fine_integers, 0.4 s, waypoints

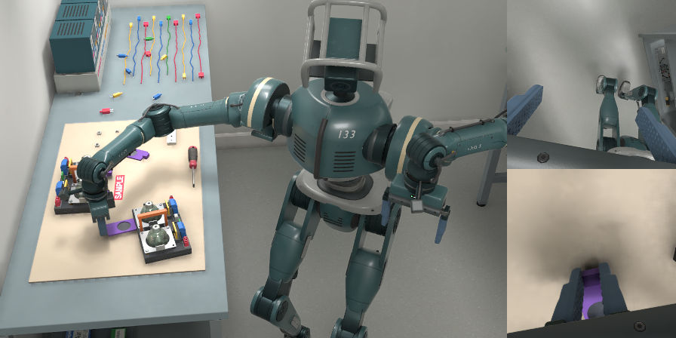R 455 -521 29, 0 0 -100, -68 -73 0, 19. L 365 316 323, 0 0 -100, 0 -100 0, 110. Base. Camera 1486 542 1339, -69 -38 -61, -48 88 -1
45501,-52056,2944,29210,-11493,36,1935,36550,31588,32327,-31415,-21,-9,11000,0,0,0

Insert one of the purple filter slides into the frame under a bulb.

45860,-52261,3325,29235,-11451,-16,1153,36568,31596,32310,-31421,-18,-16,11000,0,-4,0
